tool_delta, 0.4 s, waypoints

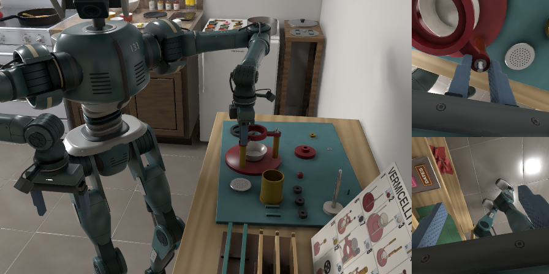R -333 594 690, -1 100 -1, -99 -1 13, 96. L 110 624 1061, 1 100 0, 5 0 -100, 24. Base. Camera 1608, -1 50 86, 100 1 0

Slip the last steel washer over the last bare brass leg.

R500500500 L517495465500500500504 B500500500
